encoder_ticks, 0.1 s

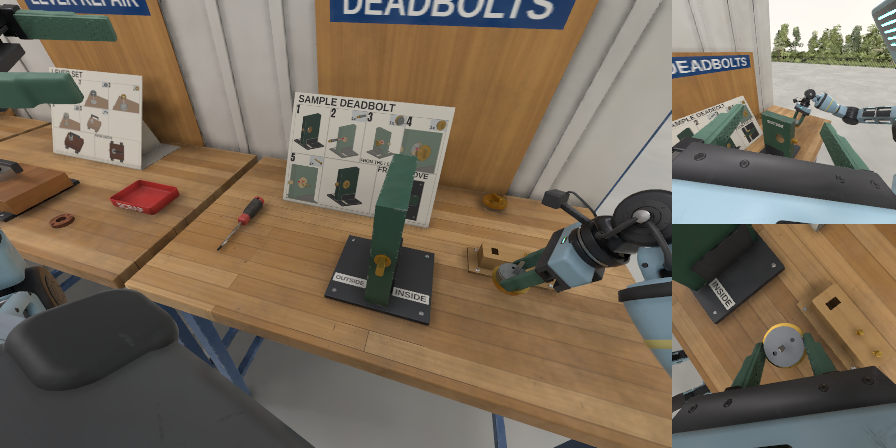R joints 82 11 -34 72 -122 96 -40, 622 -69 89, 10 45 -89, 98 -21 1, 52. L joints 43 54 61 129 -62 86 -11, 299 384 444, 70 -71 -6, -70 -68 -22, 107. Torso joints 433. Base. Camera 172 44 492, 65 39 -65, 52 -86 0
2979,2170,1657,2870,663,3145,1592,52,2536,2667,2738,3513,1346,3031,1926,107,433,0,0,2048

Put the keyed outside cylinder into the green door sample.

2987,2174,1680,2906,724,3148,1528,42,2551,2653,2618,3478,1364,2969,1869,86,433,0,0,2048
